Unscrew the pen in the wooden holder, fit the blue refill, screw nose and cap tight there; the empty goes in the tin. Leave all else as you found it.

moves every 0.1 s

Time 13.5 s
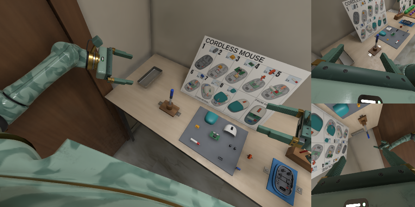C557 R589596295427534560434486427110e604603199 L479598350587546519507528404110e390583280 E520556

hold
B498498505
B492493519
B485486537
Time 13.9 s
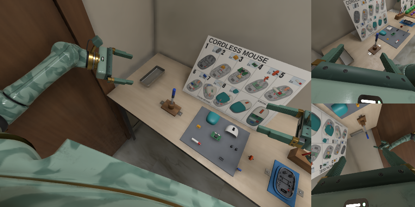C557 R589596295427534560434486427110e604602198 L479598349587546519507527404110e391583282 E520556

R500499497 L500498497 B480481551
B477477560
B475476564
B477477560
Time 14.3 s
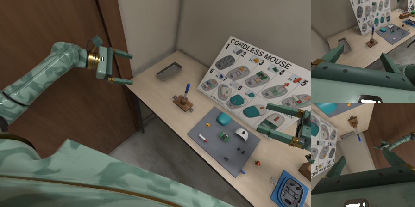C557 R589596295427534560434486427110e604603199 L479598350586546519507528404110e390583280 E520556

B480481550
B485487536
B493493518
hold
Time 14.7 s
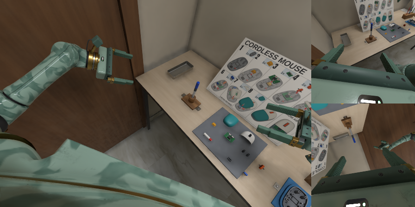C557 R589596296427534560434486427110e604603200 L479598350587546520507528404110e390583281 E520556

hold
hold
hold
hold
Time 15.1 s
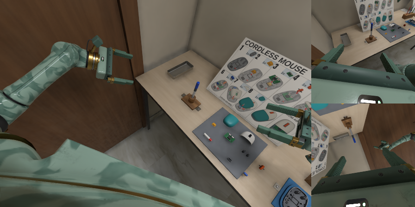C557 R589596296427534560434486427110e604603200 L479598350587546519507528404110e390583281 E520556

hold
hold
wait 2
R499499500
R497497503499499500500
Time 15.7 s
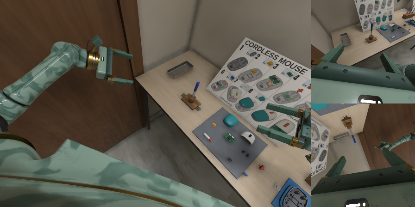C557 R589596296427534560434486427110e604603199 L479598350586546519507528404110e390583280 E520556

R494493507498498501500
R490489510497498501500
R487486513497497501500
R484482515495497501500e512491522
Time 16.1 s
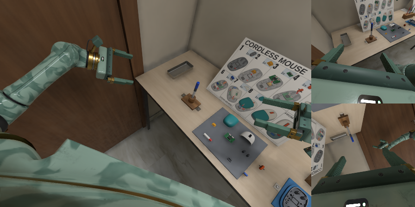C557 R585592300425535556436482425110e606601206 L479598350586546519507528404110e390583280 E520556

R481479516494497500500e515487525
R479477517493496499500e516485529
R478476517491497499500e516481533
R478475516490498498500e517477533
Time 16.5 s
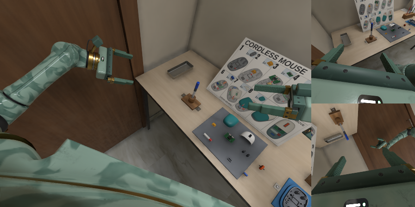C557 R576583307422541547440474424110e613595218 L479598350586546519507528404110e390583280 E520556

R479474514489499496500e518472533
R481475512488501494500e518468533
R484476511488504492500e517463530
R487478510488506491500e516459528
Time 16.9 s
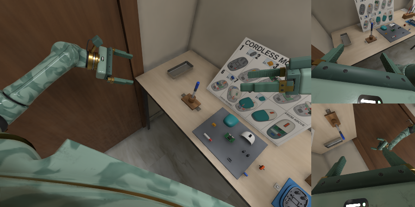C557 R567572313427556540436466431110e620581232 L479598350586546519507528404110e390583280 E520556

R492479508488509491500e515456524
R497480507488512491500e514455520
R503481507489514490500e512454515
R507483506490516491500e510454511
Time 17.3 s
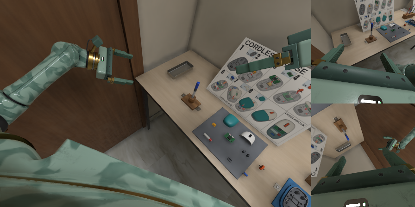C557 R566564317443572539422465449110e626562241 L479598350587546519507528404110e390583280 E520556

R511484505492518491500e509455506
R515484503494519492500e508457501
R518483503495519493500e506460498
R519484502496519494500e504465497
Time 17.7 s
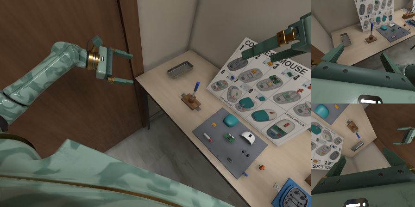C557 R571558318461581543408470473110e630544242 L479598350587546519507528404110e390583280 E520556

R519485501497519495500e503467495
R518486500499517496500e503470492
R517486500500515497500e502475492
R515489499500513498500e501483494
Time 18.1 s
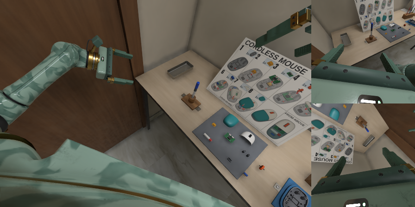C557 R579551319480585549403476502110e631531239 L479598350587546519507528404110e390583280 E520556

R512491499500510498500e500486496
R509494499500507499500e500488496
R505496500500504499500
R502498499
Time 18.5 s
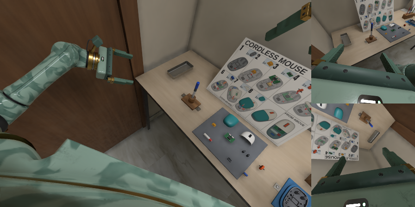C557 R583549319488585551403478513110e631527237 L479598350587546519507528404110e390583280 E520556

hold
R500499500500500500500
hold
R500500499
R500504500e500506501 L500504500e495495503
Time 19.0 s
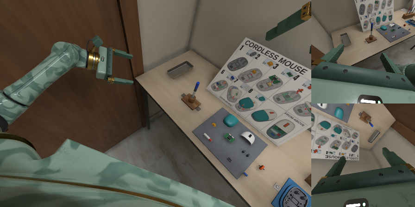C557 R584549319488585551403478513110e631526237 L479598350587546519507528404110e390583280 E520556

R500511500e501515503 L500511500e490493506
R500519501e502523505 L500518500e488497507
R500525501e503528505 L500523500e490502507
R500528501e503530505 L500528500e493507506
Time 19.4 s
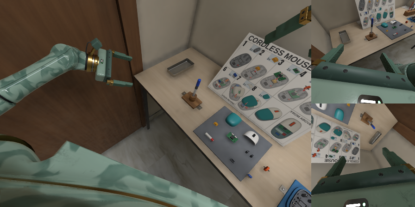C557 R583550317488585550403478514110e631527237 L478599347586546519507527404110e385574280 E520556

R500525500e503527504 L500525500e495509505
R500520499e503523504 L500520500499500500500e496509505
R500518499e503521504 L500518500e496509505
R500519500499500501500e503522505 L500519499e496509504
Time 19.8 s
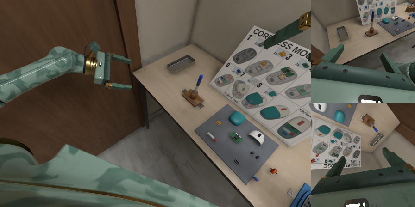C557 R582551314488585551403478513110e631531236 L477600345586547519507527404110e382570280 E520556

R500519500e503523505 L500519499e496509504
R500519499500500500500e503523504 L499519500e496508504
R499517498e503522504 L500518499501500500500e496507505
R499512498e503519505 L500512499e495503506
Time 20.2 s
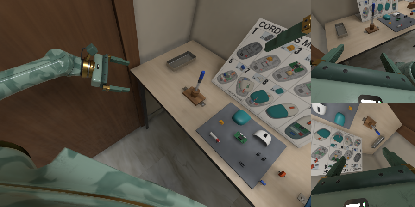C557 R580550310488586550403478514110e631531234 L476599341586547519507527404110e379564278 E520556

Re502511504 Le496498505
hold
R499498499501500500500
hold
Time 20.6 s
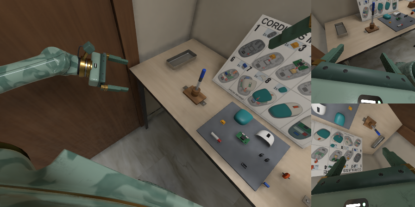C557 R580548309488585551403478513110e631531234 L475597340586546519507528404110e377560278 E520556

hold
E499500
E485496
E457489
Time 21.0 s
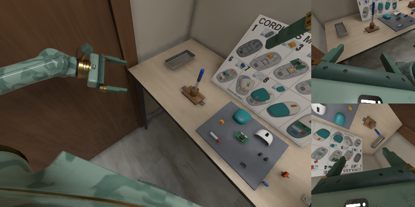C556 R577548311486585550403478511110e631531237 L472597339586546522510527404110e376561274 E518556

E423479
E392471
E373466
E370465
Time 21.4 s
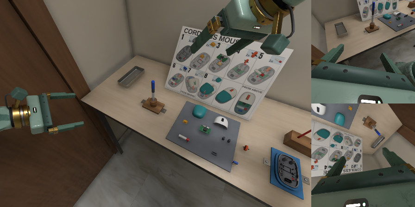C549 R534551334466585539408478468110e614534291 L427600313568546557550527418110e368563213 E493549

E382469
E410476
E446486
hold
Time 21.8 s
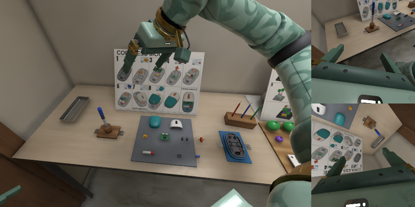C544 R492553337454585524426478436110e583536326 L400603279543546578577527442110e382566164 E471543

hold
hold
hold
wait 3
L501499500501501501500
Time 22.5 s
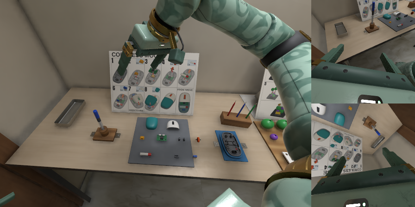C543 R490553337453585523427478435110e581536327 L399603277541546578577528443110e383566162 E470543

L502499501502502503500
L503499502503503505500e500501502
L504498504505505507500e499501504
L505498505507507510500e499503505
